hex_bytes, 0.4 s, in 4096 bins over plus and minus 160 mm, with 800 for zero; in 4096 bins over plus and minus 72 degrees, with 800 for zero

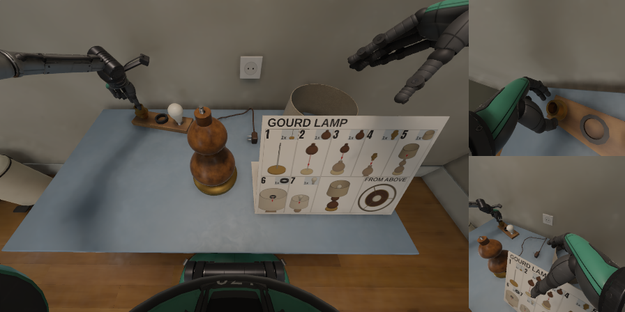R 241 141 261, -57 82 -11, -17 1 99, 96, tips 15 -12 123, 21 106 124, 4 106 125, -13 107 122, -28 104 102. L -405 407 541, 0 100 0, 63 0 -77, 49, tips 15 -13 125, 23 -79 126, 6 -77 126, -10 -40 66, -22 -39 60. Base. Head 0 45. Camera 506, 0 83 56, 100 0 0

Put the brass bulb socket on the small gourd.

80080080080080080000080080080080080080080080080080080080080080080081581D908800800800A678027BB8008008588017FF85A800800800800800800800800800800800800
